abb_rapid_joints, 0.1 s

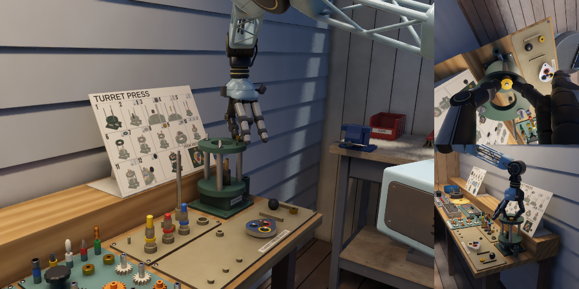R joints -21 67 -53 63 51 74 153, 908 -34 235, -5 1 -100, -100 2 5, 19, tips 0 -22 175, 30 103 173, 0 20 178, -30 97 176. Torso joints 695. Camera -99 604 488, 85 -47 -24, -48 -88 2
MoveAbsJ [-21.5,67.4,-53.3,63.4,50.7,73.8,153.4], vmax, fine, tool0;
g_MoveTo 19.3;
Set_thumb [0.0,-22.4,175.0];
Set_index [30.3,103.0,173.4];
Set_middle [0.0,20.2,178.0];
Set_ring [-30.3,97.2,175.7];
Set_torso [695.0];

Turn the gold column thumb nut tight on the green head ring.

MoveAbsJ [-21.8,67.4,-53.7,63.8,50.6,73.5,151.1], vmax, fine, tool0;
g_MoveTo 15.4;
Set_thumb [0.0,-22.9,175.6];
Set_index [30.3,104.0,173.4];
Set_ring [-30.3,96.8,175.9];
